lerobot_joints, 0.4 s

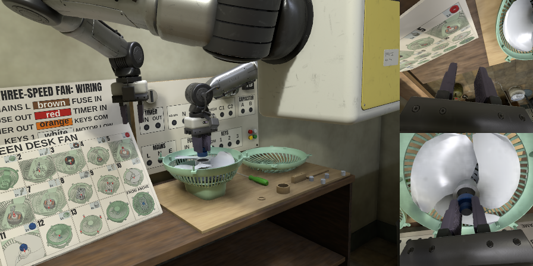R joints 85 21 -107 92 -96 71 -103, 518 -59 166, 0 0 -100, 7 100 0, 21. L joints 108 32 -120 98 103 -68 26, 541 163 293, 0 -1 -100, -56 -83 0, 32. Torso joints 432. Base. Camera -314 591 431, 77 -60 -20, -62 -78 -6
{"right_j1.pos": 84.8, "right_j2.pos": 21.4, "right_j3.pos": -107.4, "right_j4.pos": 92.4, "right_j5.pos": -95.9, "right_j6.pos": 70.9, "right_j7.pos": -103.3, "right_grip.pos": 22, "left_j1.pos": 108.3, "left_j2.pos": 32.3, "left_j3.pos": -120.2, "left_j4.pos": 98.4, "left_j5.pos": 103.3, "left_j6.pos": -68.0, "left_j7.pos": 25.6, "left_grip.pos": 35, "t1.pos": 431.7, "forward.pos": 0.0, "left.pos": 0.0, "turn_left.pos": 0.0}

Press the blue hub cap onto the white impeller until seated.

{"right_j1.pos": 82.3, "right_j2.pos": 21.0, "right_j3.pos": -108.3, "right_j4.pos": 91.0, "right_j5.pos": -98.2, "right_j6.pos": 68.5, "right_j7.pos": -103.3, "right_grip.pos": 0, "left_j1.pos": 108.3, "left_j2.pos": 32.3, "left_j3.pos": -120.2, "left_j4.pos": 98.4, "left_j5.pos": 103.3, "left_j6.pos": -68.0, "left_j7.pos": 25.6, "left_grip.pos": 35, "t1.pos": 431.7, "forward.pos": 0.0, "left.pos": 0.0, "turn_left.pos": 0.0}
